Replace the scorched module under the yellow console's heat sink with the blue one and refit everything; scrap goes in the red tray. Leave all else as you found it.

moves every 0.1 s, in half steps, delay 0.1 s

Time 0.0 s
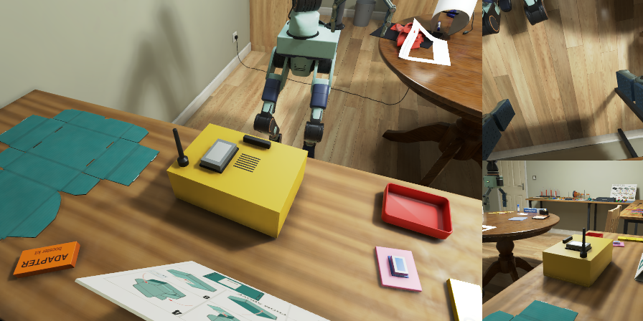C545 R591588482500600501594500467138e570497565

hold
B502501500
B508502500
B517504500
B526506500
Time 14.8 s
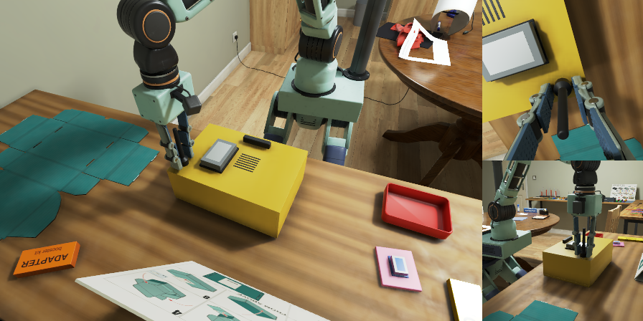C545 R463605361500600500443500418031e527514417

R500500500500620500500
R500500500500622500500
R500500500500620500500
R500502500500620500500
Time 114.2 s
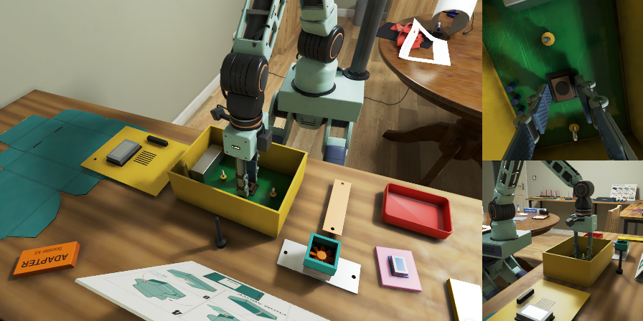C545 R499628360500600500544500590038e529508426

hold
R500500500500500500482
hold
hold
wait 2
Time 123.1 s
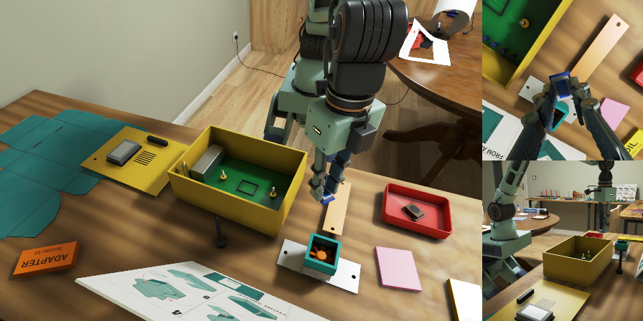C545 R533602336500600499588500547023e543508419

R396484572503462501500
R396488572501460502500
R400498571501452502500
R410512564501444502500
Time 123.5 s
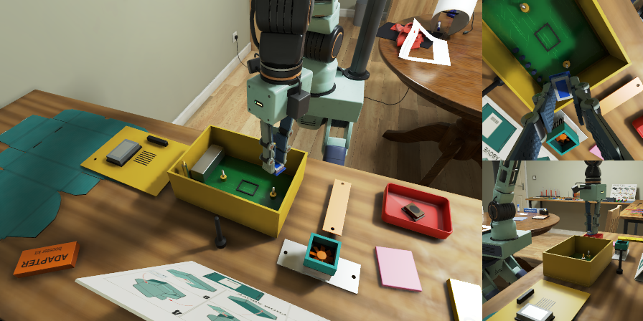C545 R514599350501600499573500568023e538503431

R432544546502450503500
R467580523501468502500e468512493
R491598505501482502500
R499592498
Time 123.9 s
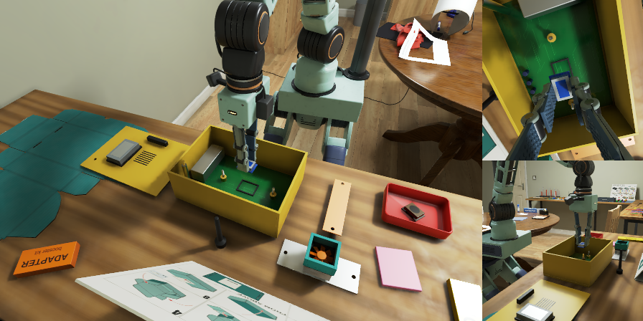C545 R499611360501600500546500589023e533504434

R503572498
R502546499
R500522500
hold
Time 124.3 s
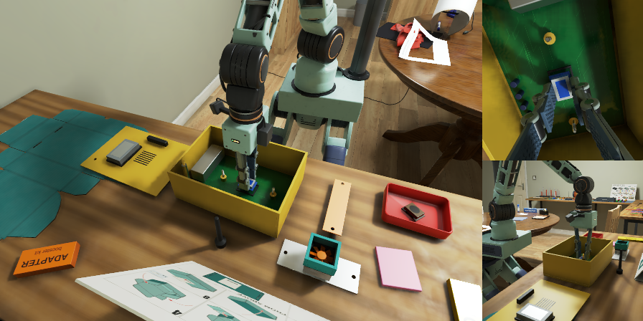C545 R499624360500600500544500590023e528507429

hold
hold
R500502500
R500506500
R499510503
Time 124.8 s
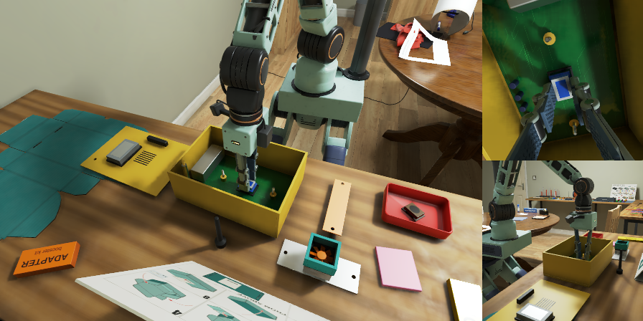C545 R499625360500600500544500590023e528508428

R500512500
R500512500
R500508500
hold
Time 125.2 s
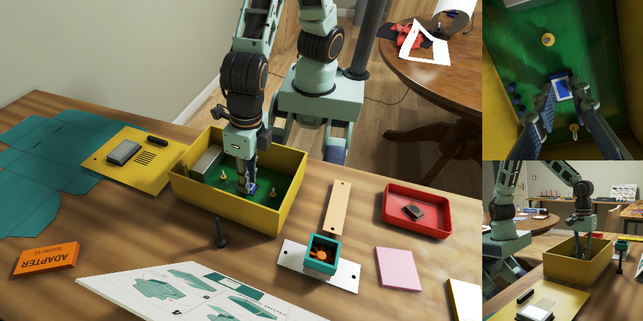C545 R499627360500600500544500590023e527508428

hold
R500504500500500500529
hold
hold
R500500500
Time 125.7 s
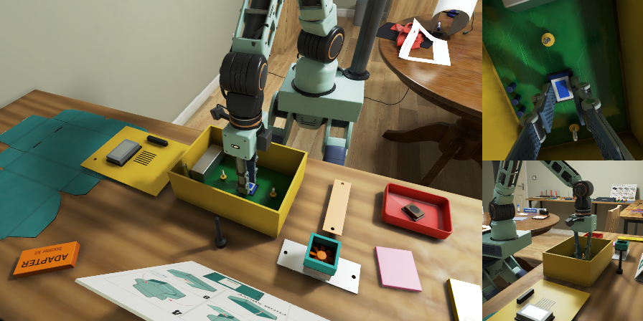C545 R499628360500600500544500590029e527508428

hold
hold
R500488500
R500470500
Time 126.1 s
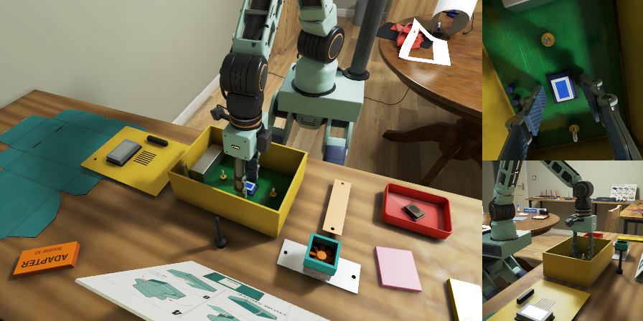C545 R499628360500600500544500590052e527508428

R500442500
R500414500
R503400501500510500500
R508404498500526500500
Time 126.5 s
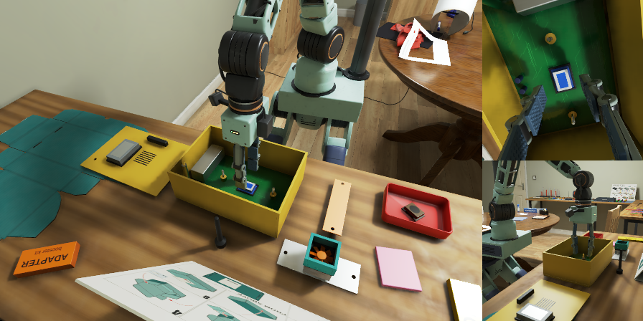C545 R499616360500600500544501590052e531505432

R532422491502548499500
R567446480502568499500
R597468472500576500500
R611484468499574498500
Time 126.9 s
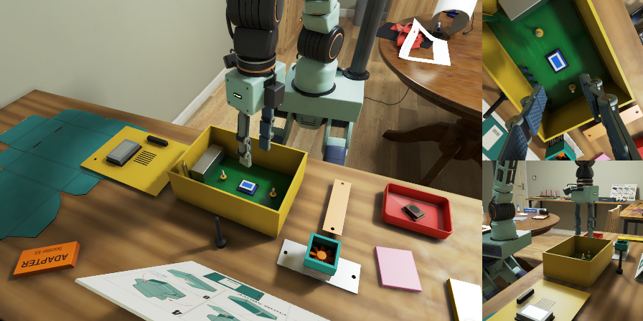C545 R507599358500600500571500570052e538502436

R613500467501570497500
R615516466501568497500
R608534468499566498500
R599554471499566498500
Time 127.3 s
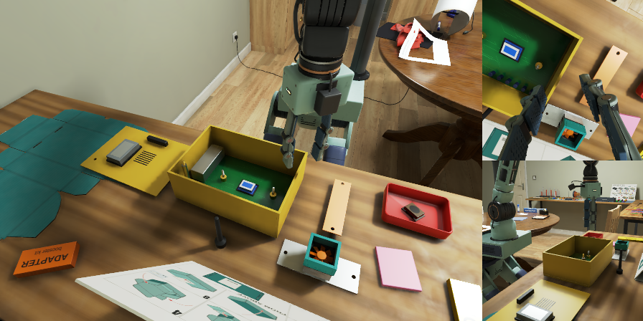C545 R531598351500600500597500524052e545501433

R583572475499564498500
R561588481499560498500
R535582489499548498500
R516564495499534498500
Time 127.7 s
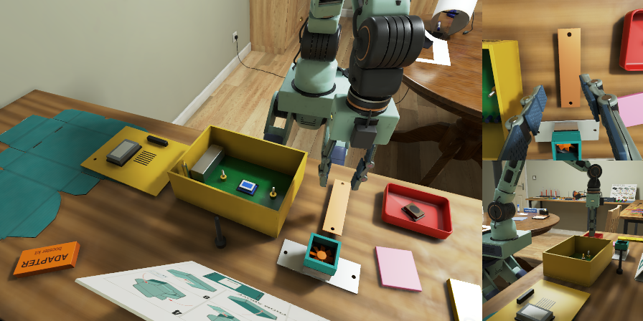C545 R548610346499600500598501482052e549504424

R506538499499520498500
R501518502
hold
hold
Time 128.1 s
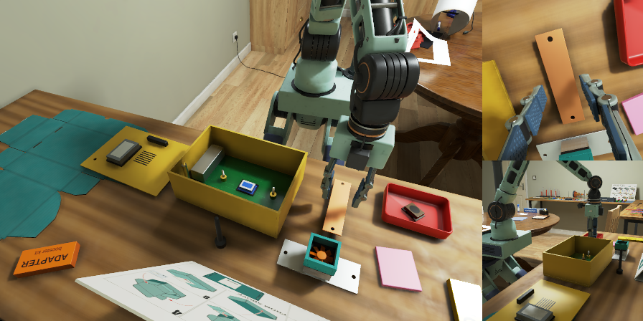C545 R551623345500600501592500461052e549507420

hold
R499518498
R499536498
R500538500
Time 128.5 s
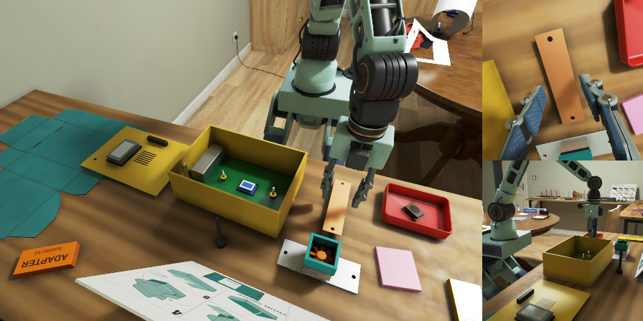C545 R551624345500600500592500461052e549507419

R501526502
R501514502
R500506500
hold
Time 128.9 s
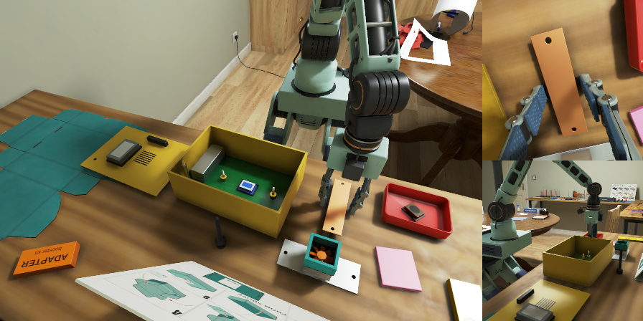C545 R551630345500600500592500461052e549509416

hold
R500500500500500500460
R500500500500500500460
R500500500500500500460
R500500500500500500460
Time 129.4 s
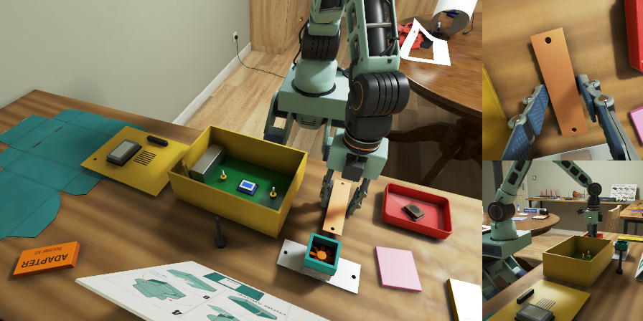C545 R551630345500600500592500461041e549509416

hold
hold
R500488500
R500466500500496500500
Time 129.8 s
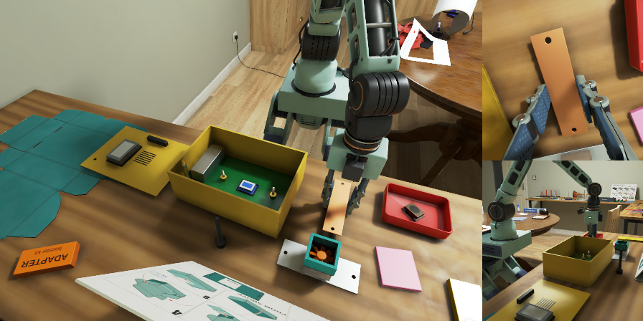C545 R551630345500600500592500461039e549509416

R491436501498484501500
R480408505498464501500
R461394513500448500500
R438398520503442501500
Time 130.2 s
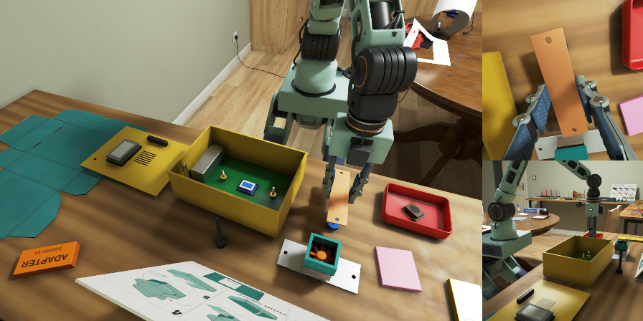C545 R550621345500600500595500469039e549505423

R414412524503438501500
R400430527501436502500
R391450531501436502500
R384468535501434502500
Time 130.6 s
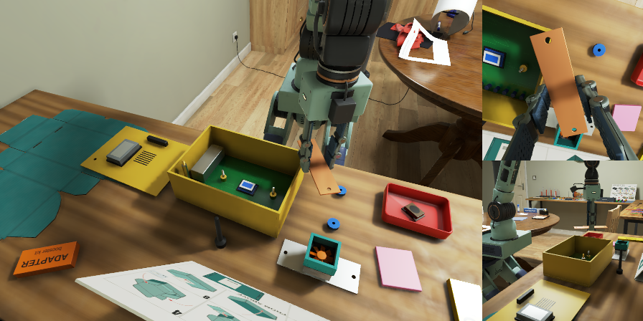C545 R535600349500600500599500513039e546501433

R381490534501430502500
R385512534501424502500
R408542525501424502500
R440574516501430502500
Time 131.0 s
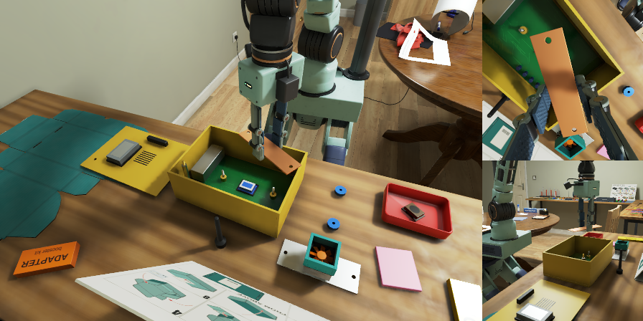C545 R510595357501600500580500560039e539501436

R470590508499450503500
R490586503499476503500e469514483
R500568500
R502544499
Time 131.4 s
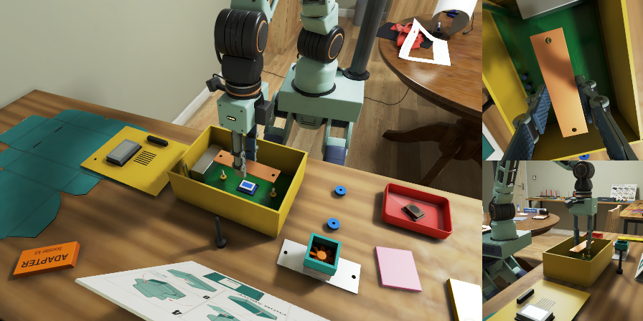C545 R499613360500600500546500589039e531505432

R503522498
R503508501
hold
hold
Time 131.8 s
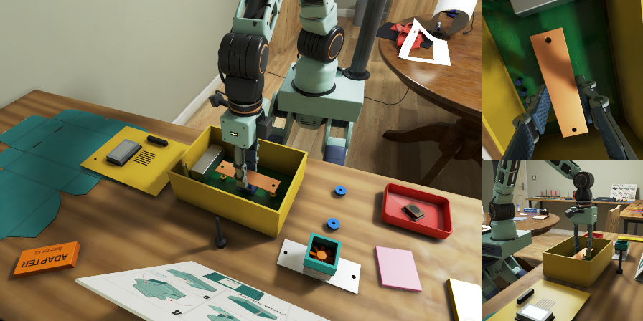C545 R499620360500600500546500589039e529506430

hold
R500500500499498498500
R500506500499496498500
R500510500499496498500
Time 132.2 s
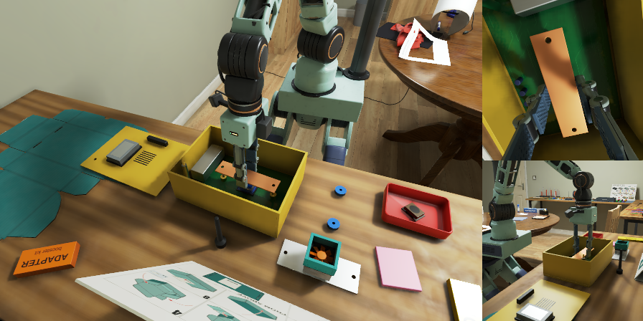C545 R499620360500600500545500589039e529506431

R500510500
R500510500500498500500
R500510500
R500510500
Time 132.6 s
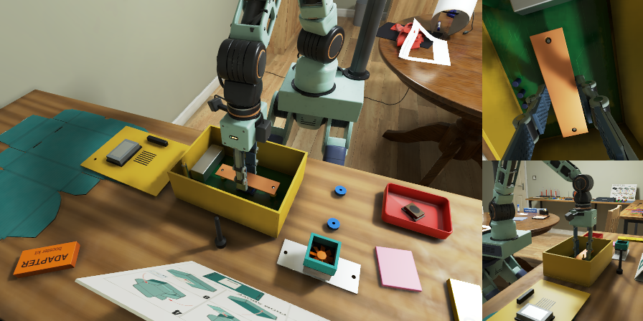C545 R499622360501600499544500590039e528507430

R500510500
R500512500
R500512500
R501510502
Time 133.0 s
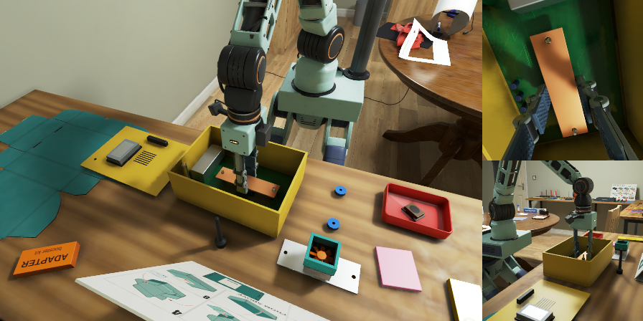C545 R499625360501600499544500590039e527507429

R501510502
R500512500
R500500500500500500500
R500498500499500498500
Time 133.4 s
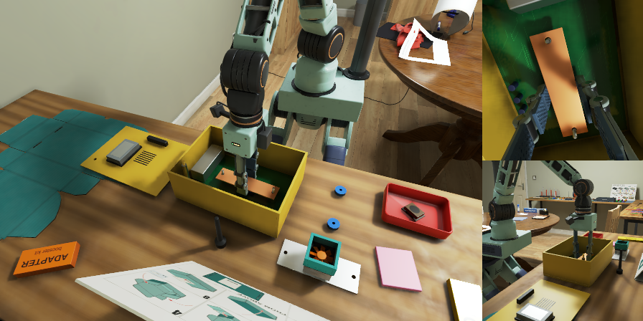C545 R499626360499600500543500590039e527508428

hold
hold
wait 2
R500498500
R500498500499500498500
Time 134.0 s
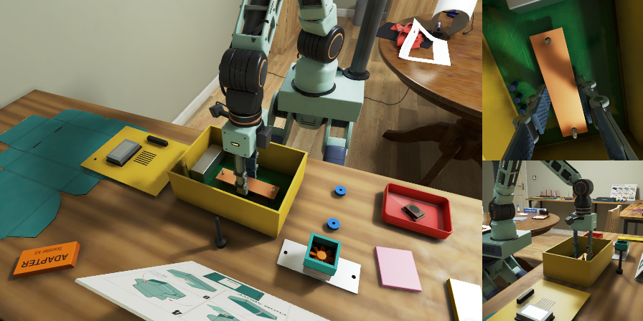C545 R499626360500600500543500590039e527508428

R500500500
R503502501
hold
R502502499
